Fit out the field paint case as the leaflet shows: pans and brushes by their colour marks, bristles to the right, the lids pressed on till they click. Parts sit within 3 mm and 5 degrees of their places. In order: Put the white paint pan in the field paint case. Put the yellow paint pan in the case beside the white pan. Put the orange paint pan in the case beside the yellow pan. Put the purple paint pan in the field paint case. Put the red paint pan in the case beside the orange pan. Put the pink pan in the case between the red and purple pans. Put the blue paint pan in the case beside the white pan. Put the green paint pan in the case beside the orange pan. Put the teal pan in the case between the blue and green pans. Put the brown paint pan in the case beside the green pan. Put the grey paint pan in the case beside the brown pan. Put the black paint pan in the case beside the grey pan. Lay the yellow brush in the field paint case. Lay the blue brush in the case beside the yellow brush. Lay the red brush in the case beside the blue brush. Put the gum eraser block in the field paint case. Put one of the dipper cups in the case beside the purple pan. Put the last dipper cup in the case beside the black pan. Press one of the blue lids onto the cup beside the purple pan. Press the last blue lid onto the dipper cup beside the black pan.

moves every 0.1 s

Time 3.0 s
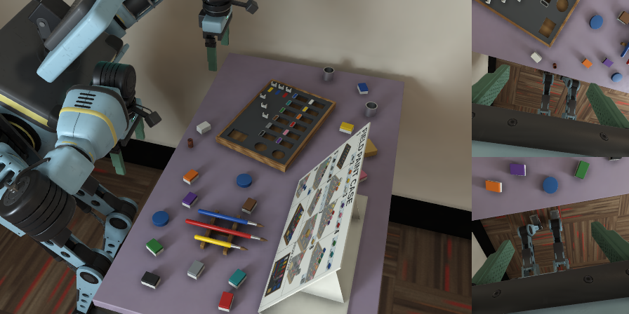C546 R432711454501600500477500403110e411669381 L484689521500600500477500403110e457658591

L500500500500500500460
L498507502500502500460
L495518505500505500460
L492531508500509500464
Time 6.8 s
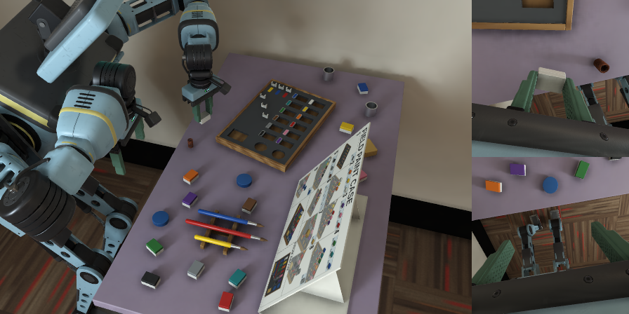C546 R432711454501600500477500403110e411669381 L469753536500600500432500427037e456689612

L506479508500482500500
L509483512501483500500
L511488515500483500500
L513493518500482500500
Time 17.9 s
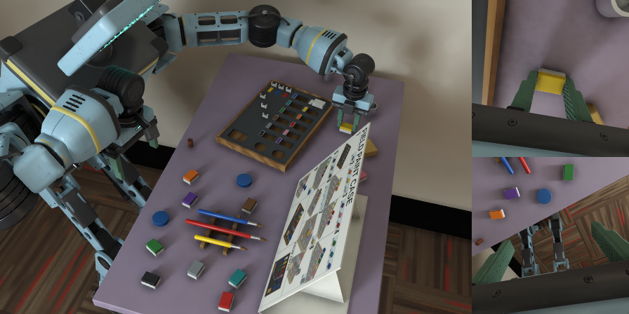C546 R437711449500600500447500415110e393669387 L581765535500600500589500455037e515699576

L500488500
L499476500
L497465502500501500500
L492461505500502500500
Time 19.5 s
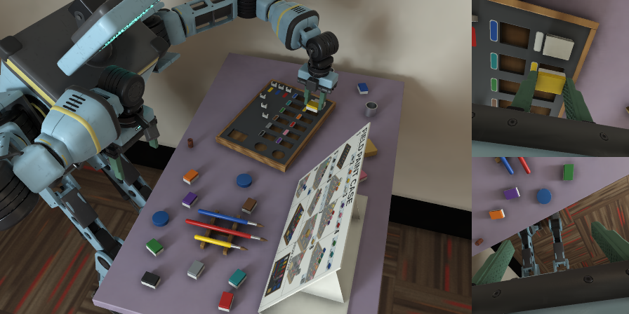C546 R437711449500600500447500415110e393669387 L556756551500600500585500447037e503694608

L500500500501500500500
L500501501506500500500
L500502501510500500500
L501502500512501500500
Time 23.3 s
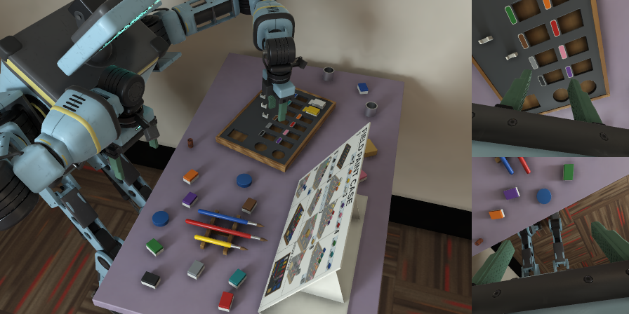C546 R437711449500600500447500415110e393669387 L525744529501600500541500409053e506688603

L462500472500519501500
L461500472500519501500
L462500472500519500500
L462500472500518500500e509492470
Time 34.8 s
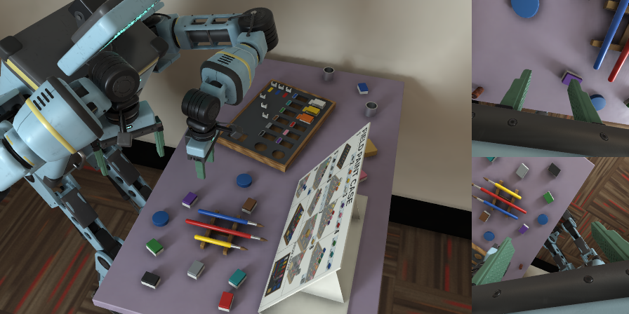C546 R441689426500600500411500455110e383663386 L474745473500600501468501405053e510681541

L467510470499517500500
L476515479499513500500
L486519488500508500500e493508482
L495513495
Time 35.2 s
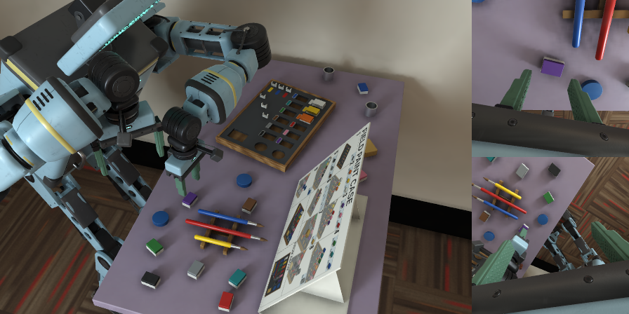C546 R441689426500600500411500455110e383663386 L463751463500600501450501414053e505685528

hold
L500500500
hold
L500502500500501500500
L500514500
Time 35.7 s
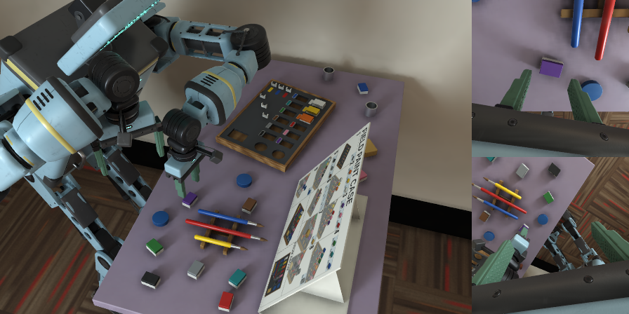C546 R441689426500600500411500455110e383663386 L463752463500600501449501414053e505685527

L499526499499501500500
L499528499
L500523500
L500513500
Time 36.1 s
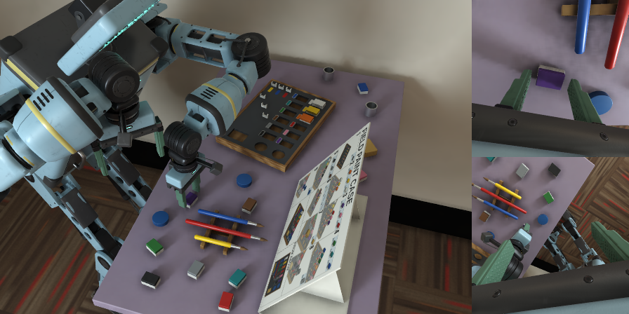C546 R441689426500600500411500455110e383663386 L462763463500600500448500414053e505692526

hold
hold
L500500500500500500460
L501500500500500500460
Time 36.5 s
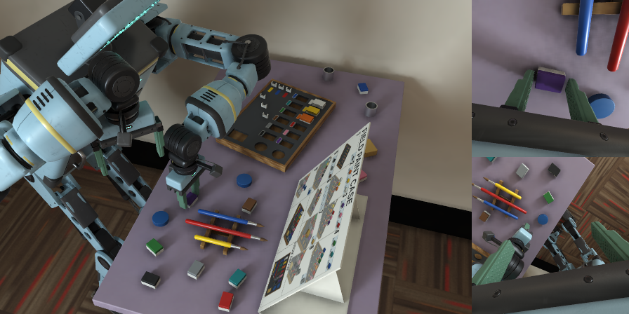C546 R441689426500600500411500455110e383663386 L462764463500600500448500414046e505693526

L501500500500500500460
L500500500500500500490
L500500500500500500490
L500500500500500500490
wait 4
L500487500
L500473500500499500500
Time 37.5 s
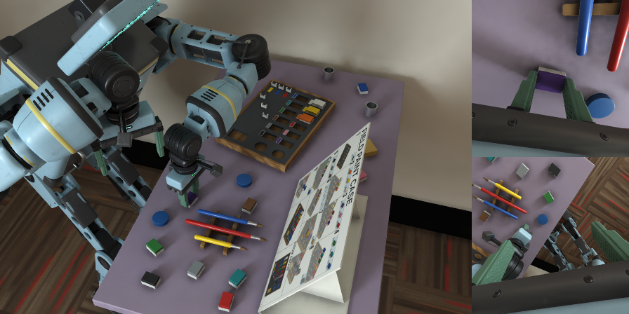C546 R441689426500600500411500455110e383663386 L463762463500600500448500414037e505692526

Re500500500 L503466503500493500500e501478508
L508466507500487500500e502478512
L517471512500484501500e506483520
R500500500 L524480518500482501500
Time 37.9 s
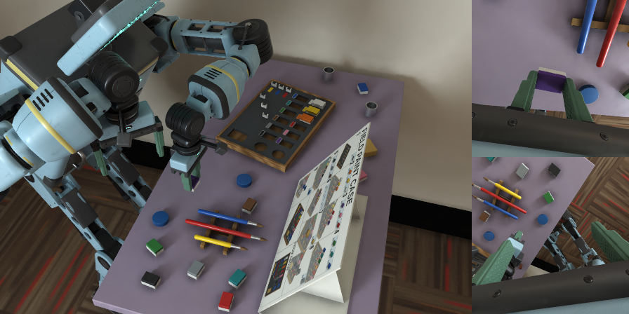C546 R441689426500600500411500455110e383663386 L466748466500600500463500407037e506683532

L528488521500482500500
L530493522501483500500
L531496523501482500500
L531499524500482500500
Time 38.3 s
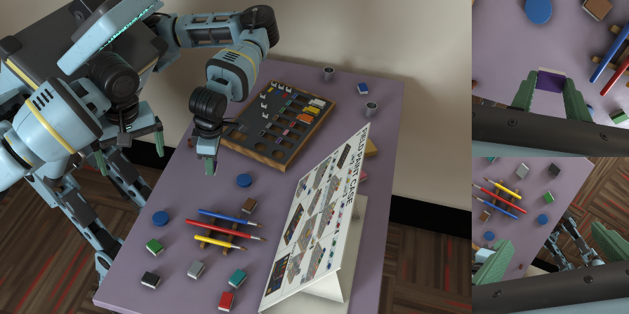C546 R441689426500600500411500455110e383663386 L480744475499600500490500400037e511681546

L531500523500483500500e506499532
L531500523501483500500e504497531
L531500523501482499500
L530500523500482499500
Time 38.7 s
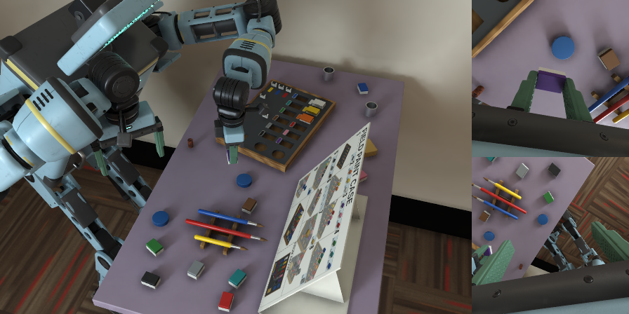C546 R441689426500600500411500455110e383663386 L493744485500600500517500401037e513681560

L531500523500483500500
L531500523500483500500
L530500523500482500500
L530500523500482500500
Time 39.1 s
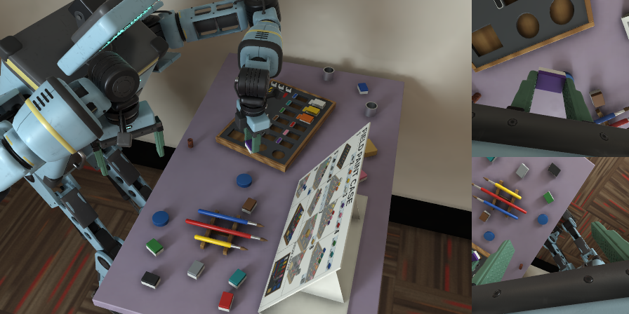C546 R441689426500600500411500455110e383663386 L505744495500600500540500408037e513683573

L531501523501483500500e497500524
L531502523501483500500
L531502523500482499500
L530504523500482499500
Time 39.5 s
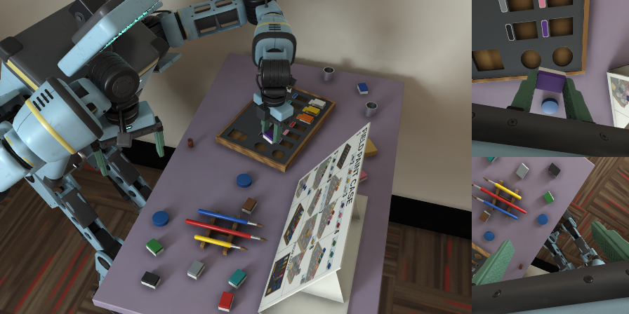C546 R441689426500600500411500455110e383663386 L519745505499600500563500422037e512684583

L528511522500483500500
L526516519500483500500
L518521513500486500500
L508523506501490500500
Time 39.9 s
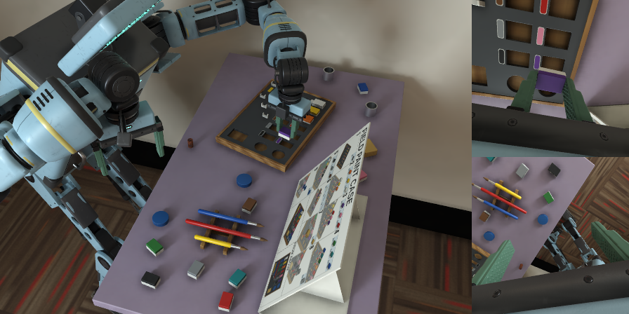C546 R441689426500600500411500455110e383663386 L531752514499600500582501443037e511689589

L503515502
L500505500
Le499496501
hold
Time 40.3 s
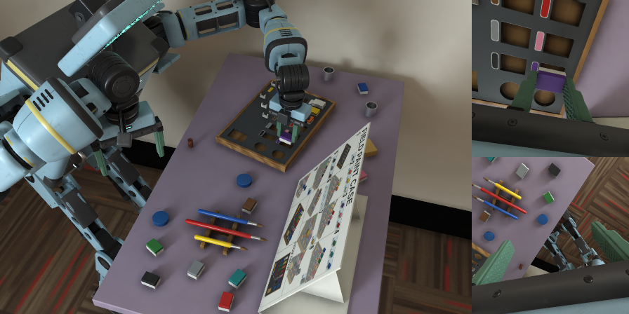C546 R441689426500600500411500455110e383663386 L532756515500600501584501446037e512690589

hold
L500500500500500500500
hold
L500500500502500500500
L500501500507500500500
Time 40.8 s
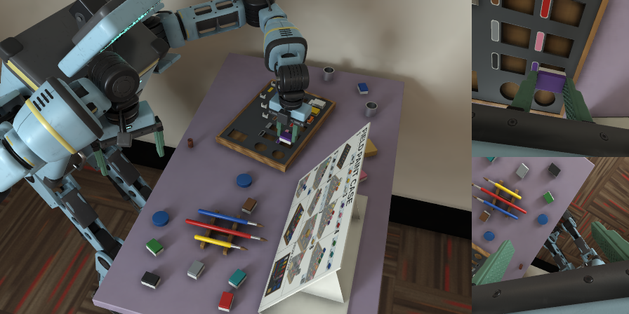C546 R441689426500600500411500455110e383663386 L532756515500600501584501446037e512689588

L501502499511500499500
L501503500512500499500
L500503500509500500500
L499504500505500500500
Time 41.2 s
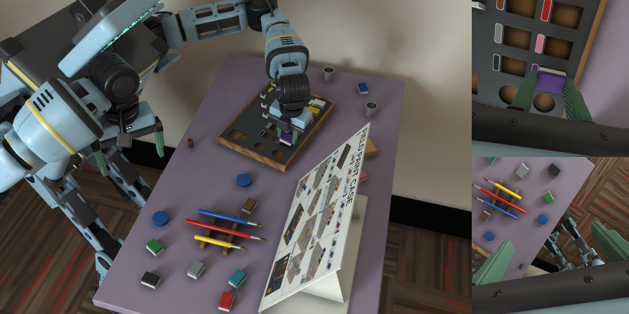C546 R441689426500600500411500455110e383663386 L532757514500599517584509447037e513688579

L500506501
L500506501
L500504500
L500502498
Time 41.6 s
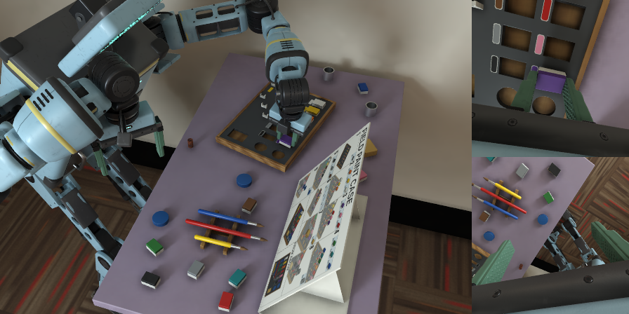C546 R441689426500600500411500455110e383663386 L532759515500598518584510447037e514689579

L501500496
L501500496498500500500
L501502498494500500500
L501503499490500499500
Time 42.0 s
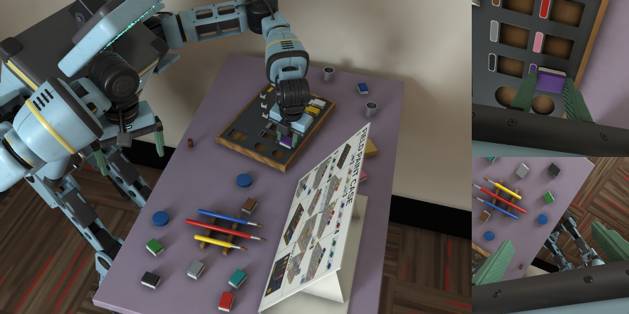C546 R441689426500600500411500455110e383663386 L532759514500599517584509447037e514689580

L501504500490500499500
L500505500491500500500
L500504500492500500500
hold
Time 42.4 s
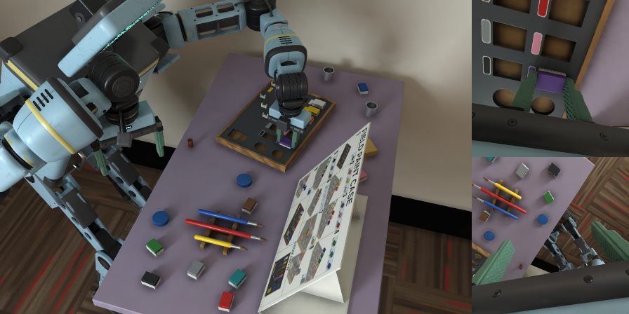C546 R441689426500600500411500455110e383663386 L532761514501600502584500446037e512692587

hold
hold
L500500499499500500510
L500500499499500500506
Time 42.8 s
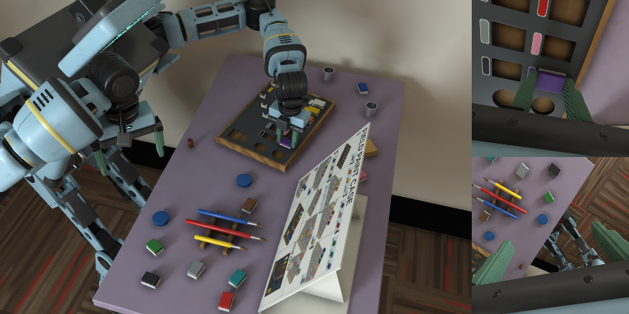C546 R441689426500600500411500455110e383663386 L532761514501600501584500446037e512692588

hold
hold
hold
hold
hold
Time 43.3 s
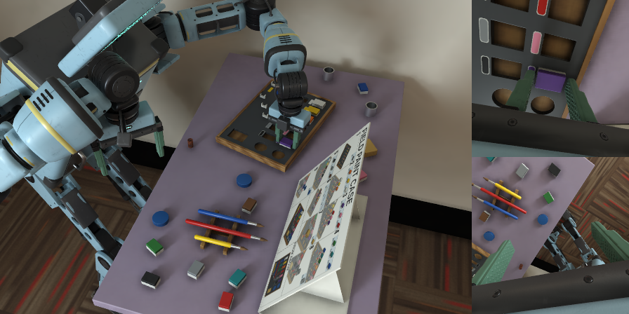C546 R441689426500600500411500455110e383663386 L532761514501600500584500446043e512692588

hold
hold
L501487500
L500474499500501500510
L497467494500507500500e499485496
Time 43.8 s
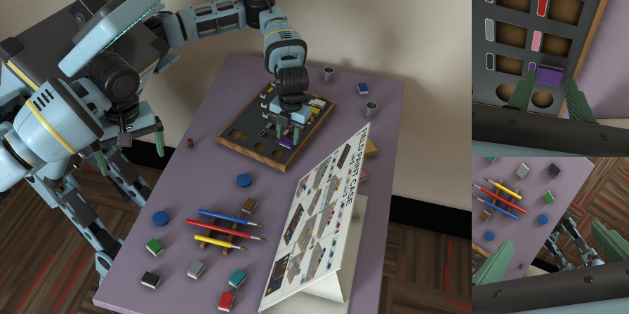C546 R441689426500600500411500455110e383663386 L532756514501600500584499446047e512690588

L495468489500514500500e500484491
L491476480500518500500e502488484
L488486472500518501500e504493476
L486494468501518501500e504494472
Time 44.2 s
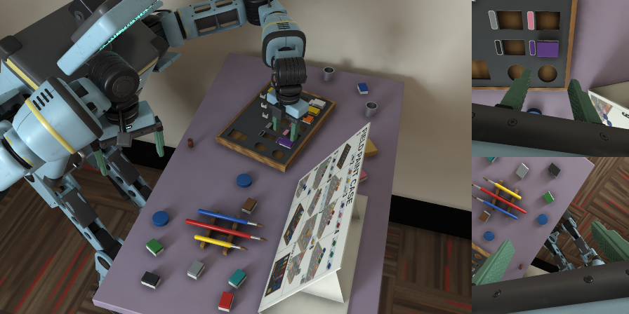C546 R441689426500600500411500455110e383663386 L529745508501600500571499430053e512685582

L485498467500518500500
L485500467500518500500
L485500467500518500500
L487501470500515500500
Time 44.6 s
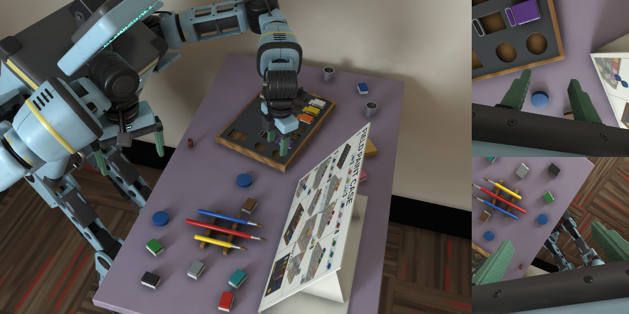C546 R441689426500600500411500455110e383663386 L522745491500600501546500411053e514684568

L489500474500510500500
L494500485500505501500
L498500496
L500500500499500500500
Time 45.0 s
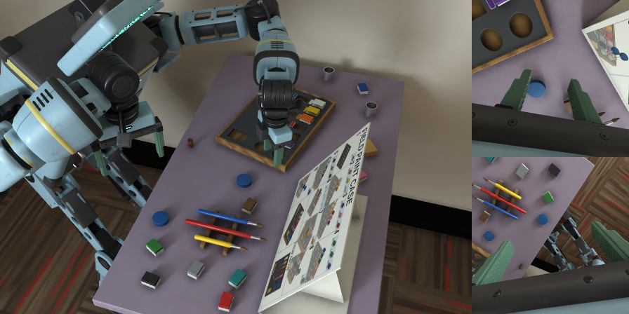C546 R441689426500600500411500455110e383663386 L519745484500600501537501407053e514684561

hold
hold
B501500492
B503502479
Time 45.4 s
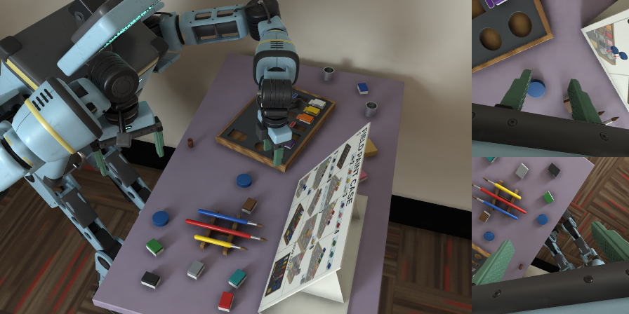C546 R441689426500600500410500456110e382663386 L519745483500600500536500407053e514684560

B505503465
B506504452
B508505442
B509505434
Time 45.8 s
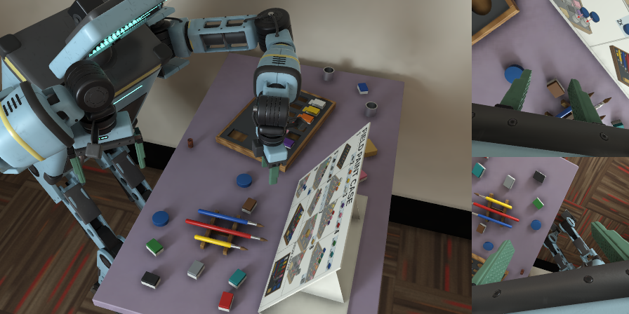C546 R432689420500600500406500466110e366663388 L516745468500600500526500403053e522684542

B510505429
B510505429
B509506431
B508505436
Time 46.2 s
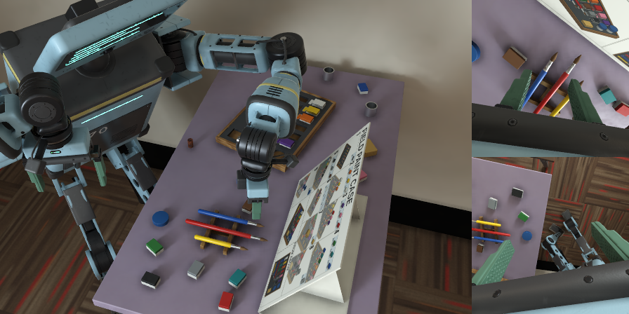C546 R414689411500600500401500487110e343663394 L506745440500600500504500400053e527684511

B507504444
B506504456
L500500500 B504503469
B502501484
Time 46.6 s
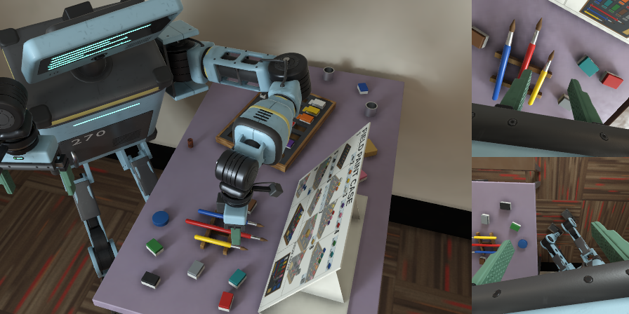C546 R399689408500600500400500504110e328663401 L495745421500600500488500401053e528684491

hold
hold
hold
hold
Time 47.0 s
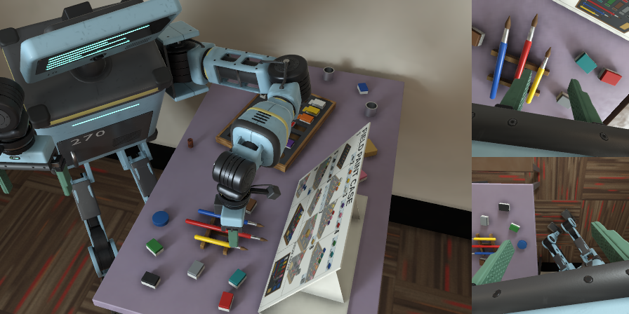C546 R398689408500600500400500504110e327663401 L494745420500600500487500401053e528684490

hold
hold
L498500486500502500500
L495500470500503500500
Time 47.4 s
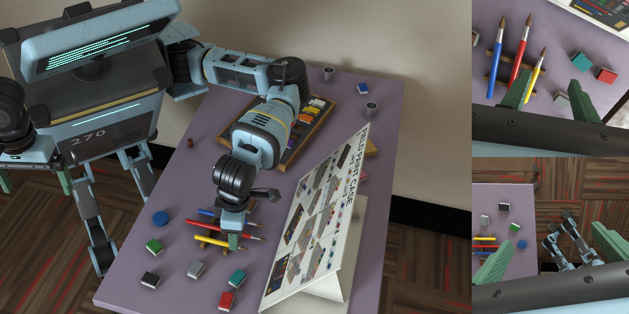C546 R398688408500600499400500505110e327663401 L494744416500600500485500401053e526684488

L492500457500505500500
L491500450500506500500
L491502449500506500500
L492506452499505499500
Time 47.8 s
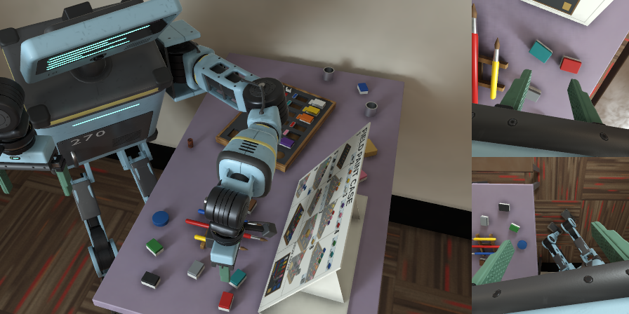C546 R398689408500600499400500505110e327663401 L490745395499600501477501403053e513687472

L494514464499504499500
L497521479499503499500
L500517491499502500500
hold
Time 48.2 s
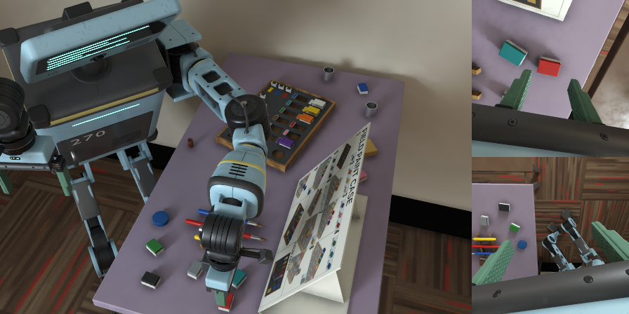C546 R398689408500600499400500505110e327663401 L489752387500600500474500404053e502693463

hold
hold
L500514501
L500528502500500499500
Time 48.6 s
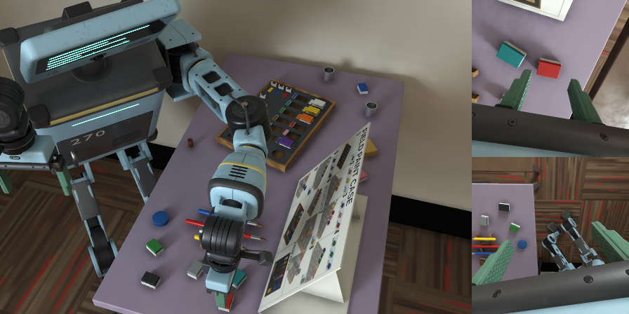C546 R398689408500600499400500505110e327663401 L488756387500600500474500404053e503694463

L500531503
L500524501
L500514500
hold
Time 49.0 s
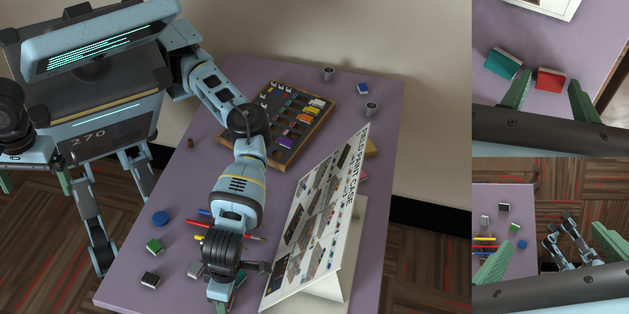C546 R398689408500600500400500505110e327663401 L489764387501600500474500404053e503699463

hold
L500500500500500500460
L500500500500500500460
L500500500500500500460
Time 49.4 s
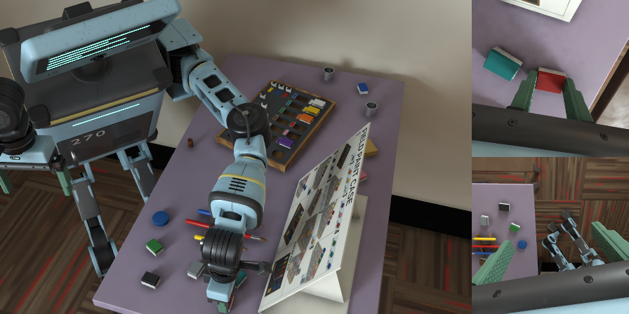C546 R398689408500600500400500505110e327663401 L489764388501600500474500404037e503699463

L499500500500500500490
L500500500500500500490
L500500500500500500490
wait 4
L500487500
L500472502
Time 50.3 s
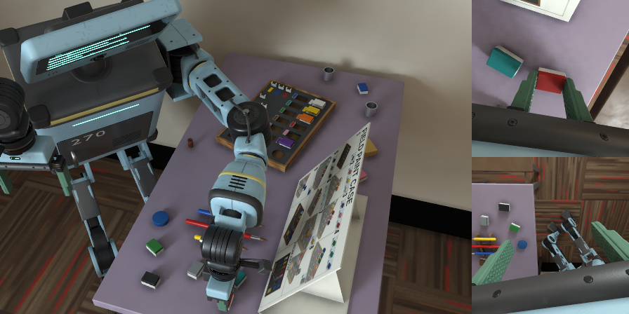C546 R398689408500600500400500505110e327663401 L489763387501600500474500404037e503698463

L503462509500496500500e510476508
L507460518500491500500e518472515
L513468531500489501500
L516481542501488501500
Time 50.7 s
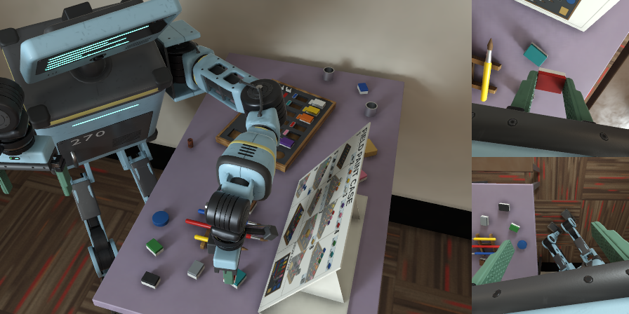C546 R398689408500600500400500505110e327663401 L491747395501600499484499401037e512688471

L519491548501488500500
L519497550501488500500
L518500550501488501500
L518501550501489501500
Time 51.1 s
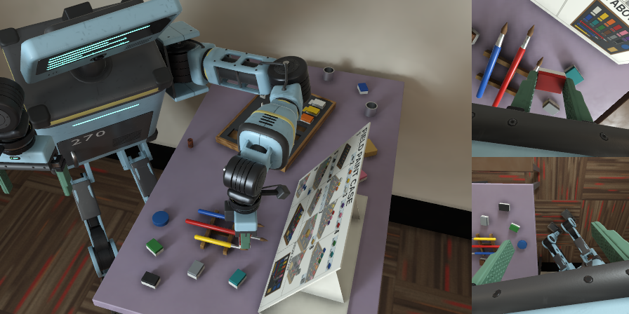C546 R398689408500600500400500505110e327663401 L501744419500600500504500400037e527685489

L519501549500489500500
L519501549500488500500e521499547
L519501550501488500500e518498550
L519500550501489500500
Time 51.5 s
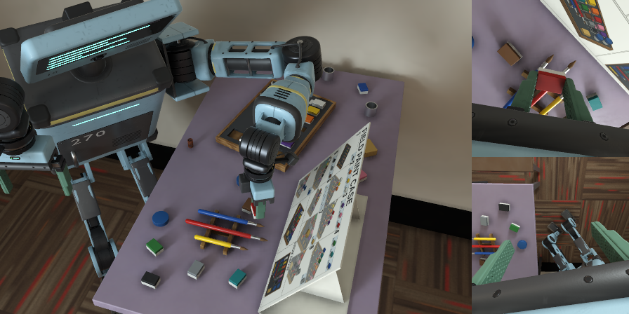C546 R398689408500600500400500505110e327663401 L509744441501600500522499402037e537684511

L519501550501489501500
L519500549501488501500
L519500549501488500500
L519500549500489500500
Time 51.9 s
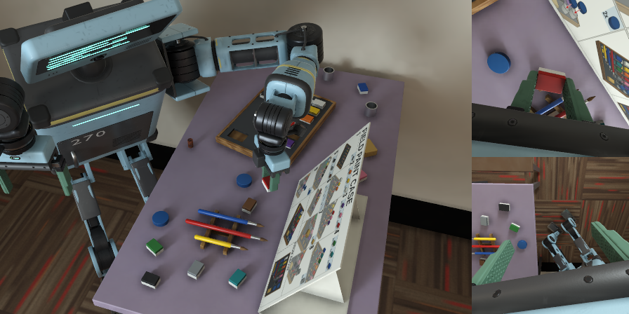C546 R398689408500600500400500505110e327663401 L517744463500600500539500408037e541688534

L519500549500489500500
L519500549501488500500
L518501549501488500500
L518501549501489500500
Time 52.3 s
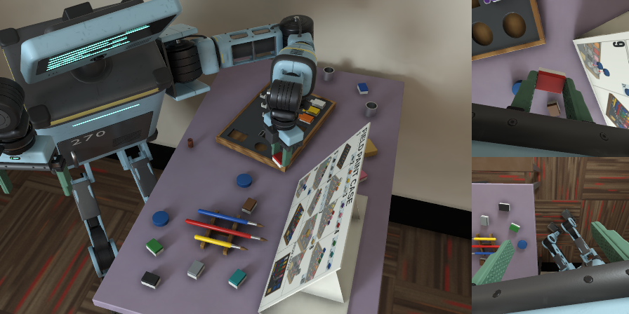C546 R398689408500600500400500505110e327663401 L526744484500600500554500416037e538696558

L519500548501489500500
L519500548500488500500
L518501549500488500500e474522543
L518501549501489500500e472521541
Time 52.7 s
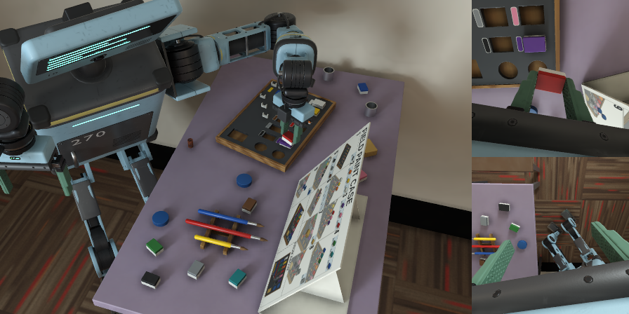C546 R398689408500600500400500505110e327663401 L534745506500600499568500427037e528705580

L519501548501489500500e471512537
L519504548501488500500e469499536
L518510547501488500500e468491534
L516516541500489500500e471491528
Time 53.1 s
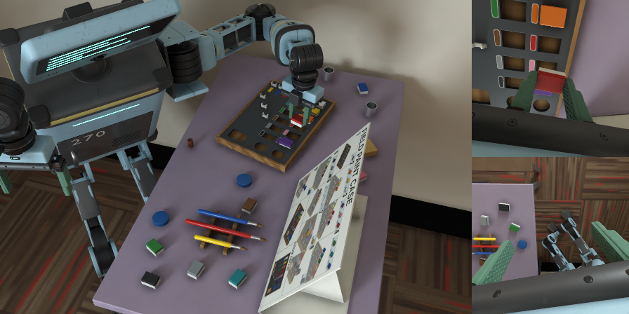C546 R398689408500600500400500505110e327663401 L541747525499600500579501439037e514707596

L511522527500492499500
L505523513500495499500
L502515504
hold
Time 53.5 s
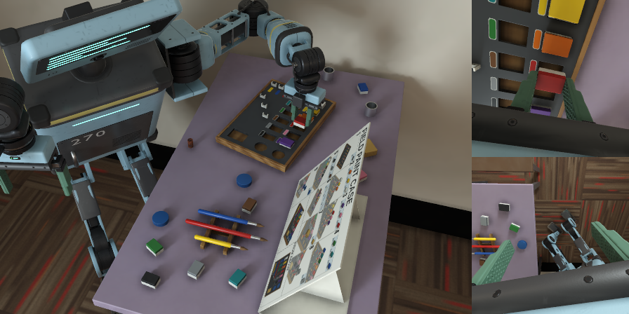C546 R398689408500600500400500505110e327663401 L544755532500600500584500446037e507706601

hold
hold
L500501500503500500500
L500502501508499500500
L500503502511499500500
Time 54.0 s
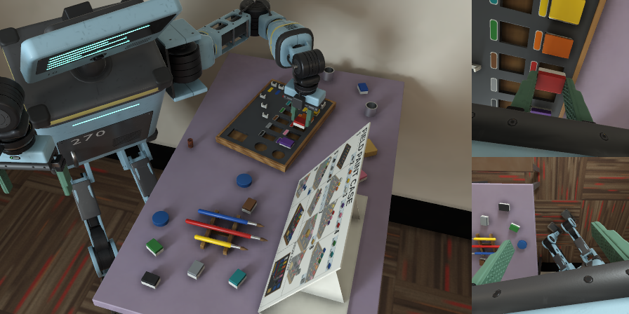C546 R398689408500600499400500505110e327663401 L544756533500600505584503446037e510704599

L500503502512500500500
L500504502510500500500
L500505501
L500505501
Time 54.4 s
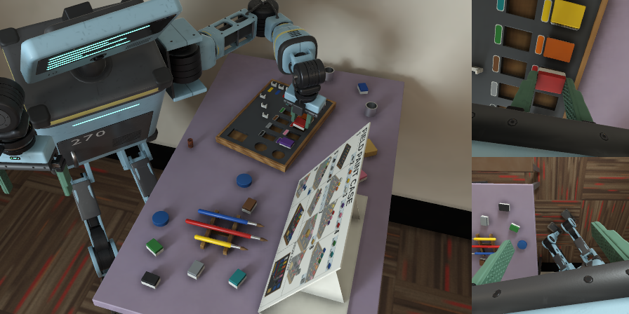C546 R398689407500600500400500505110e327663401 L544758533500598519584510447037e515702595

L500504500
L500503500
L500502498
L501501496
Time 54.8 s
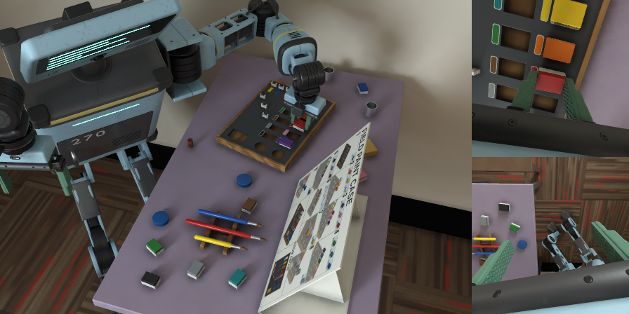C546 R398689408500600499400500505110e327663401 L544759533500598518584510447037e515702595

L501501497498500500500
L500502499494500500500
L500504499491500499500e488507510
L500505500491500499500
